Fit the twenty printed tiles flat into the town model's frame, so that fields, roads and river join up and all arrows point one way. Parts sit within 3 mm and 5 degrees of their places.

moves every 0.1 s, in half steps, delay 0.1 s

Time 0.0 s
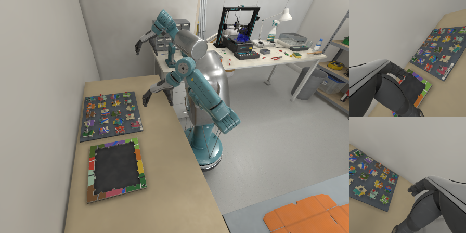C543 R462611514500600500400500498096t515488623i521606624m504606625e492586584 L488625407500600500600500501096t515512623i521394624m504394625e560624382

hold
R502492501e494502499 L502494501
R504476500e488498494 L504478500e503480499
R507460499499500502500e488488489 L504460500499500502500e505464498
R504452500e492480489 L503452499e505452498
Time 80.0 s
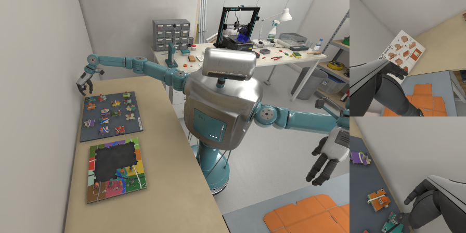C543 R363672487501600499426500433013t515527624i515567626m506544574e450629508 L613612323500600500558500581096t515512623i521394624m504394625e677611366

hold
R499500502
R499500502
hold
R500504500
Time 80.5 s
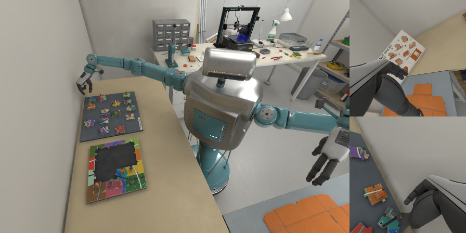C543 R361673490500600500426500433013t515527624i515567626m506544574e448630504 L613612323500600500558500581096t515512623i521394624m504394625e677611366

R501526498
R501548498
R500550500
R500542500
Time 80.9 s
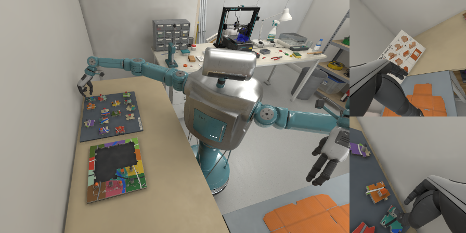C543 R362678490500600500426500433013t515527624i515567626m506544574e448631505 L613612323500600500558500581096t515512623i521394624m504394625e677611366

R500530500
R500520500
R499510502
hold
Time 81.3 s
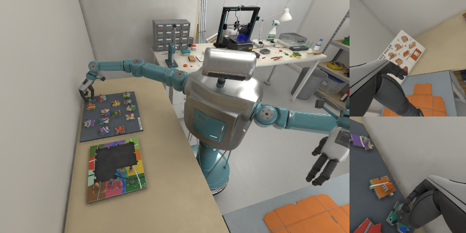C543 R362685490500600500426500433013t515527624i515567626m506544574e448632505 L613612323500600500558500581096t515512623i521394624m504394625e677611366

hold
hold
Rt500505500i501493500
hold
Rt500505500i501493500
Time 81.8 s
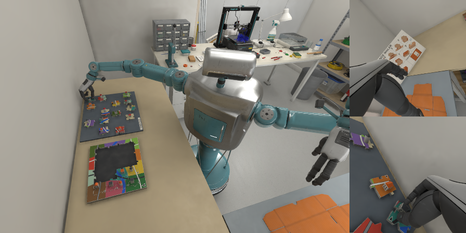C543 R362686490500600500426500433007t515531624i516562626m506544574e448632505 L613612323500600500558500581096t515512623i521394624m504394625e677611366

Rt500504500i501493500
Rt500499500i500496500
Rt500504499i500495498m500500499
R500502500t501507498i501493497m500500497
hold
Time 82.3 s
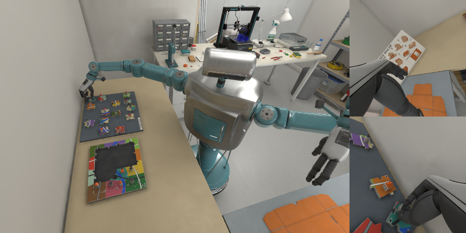C543 R362686490500600500426500433005t515531625i516558626m506544574e448632505 L613612323500600500558500581096t515512623i521394624m504394625e677611366

R501488498t501509498i501493498m500500497
R501464498m500500497
R505442489500502500500i501492498m500500497
R515428470500504500500m500500497
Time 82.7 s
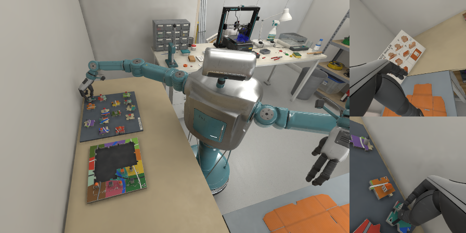C543 R362682490500600500426500433003t515533624i516558626m506544570e448631505 L613612323500600500558500581096t515512623i521394624m504394625e677611366

R530436441500508500500
R544462413499510502500m500500497
R555484396499510502500
R560496387500510500500e512502520
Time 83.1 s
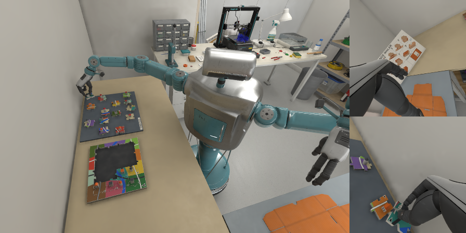C543 R367670478500600501423500437004t515533625i516558626m507544567e453628513 L613612323500600500558500581096t515512623i521394624m504394625e677611366

R559500384498510499500m500500498 Le502498505
R559500384498510499500
R560502387498510499500
R560500387498510499500
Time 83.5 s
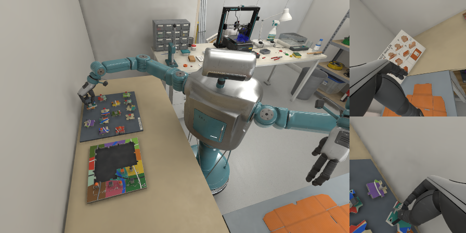C543 R381670451499600501417500443004t515533625i516558626m507544565e453629514 L613612323500600500558500581096t515512623i521394624m504394625e678611366

R559500389498510499500
R559500389498510499500
R559500389498510499500
R557500388498510499500
